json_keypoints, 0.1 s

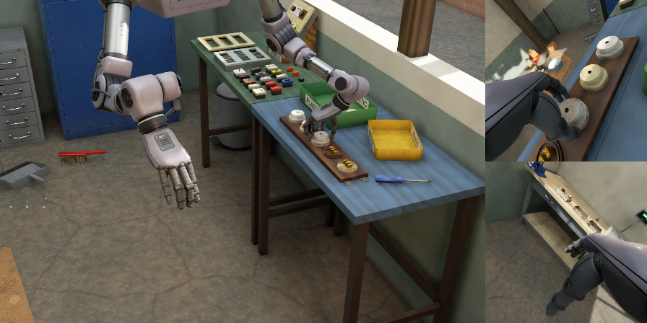R 592 -425 1087, 0 0 -100, 100 0 0, 96, tips 15 -12 123, 26 105 124, 5 106 125, -16 106 122, -40 102 103. L 237 387 810, 0 0 -100, 74 67 0, 61, tips 15 -9 124, 24 -84 125, 5 -85 125, -11 -41 66, -27 -37 59. Base. Camera 1579 -1010 1820, -68 53 -50, 62 79 0
{"right": {"points": [592.1, -424.6, 1206.7, 534.1, -424.8, 1086.7, 650.1, -424.8, 1086.7], "thumb": [15.0, -12.0, 123.1], "index": [25.9, 105.4, 124.4], "middle": [5.0, 106.3, 125.3], "ring": [-16.1, 106.2, 121.7], "little": [-39.7, 102.0, 103.2]}, "left": {"points": [236.2, 387.0, 930.1, 266.4, 413.8, 810.1, 206.6, 359.6, 810.1], "thumb": [14.9, -8.8, 124.4], "index": [23.9, -84.5, 125.2], "middle": [5.0, -84.6, 125.1], "ring": [-11.4, -40.6, 65.8], "little": [-27.0, -37.3, 59.1]}, "base": [0.0, 0.0, 0.000]}

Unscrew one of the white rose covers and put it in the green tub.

{"right": {"points": [592.1, -424.5, 1206.6, 534.1, -424.6, 1086.6, 650.1, -424.6, 1086.6]}, "left": {"points": [236.7, 387.0, 930.1, 265.6, 413.6, 810.0, 206.8, 360.3, 810.3], "thumb": [14.9, -9.9, 124.4], "index": [23.9, -82.9, 125.2], "middle": [5.0, -83.5, 125.1], "ring": [-11.5, -40.6, 65.9], "little": [-27.3, -37.3, 59.1]}, "base": [0.1, -0.1, 0.000]}
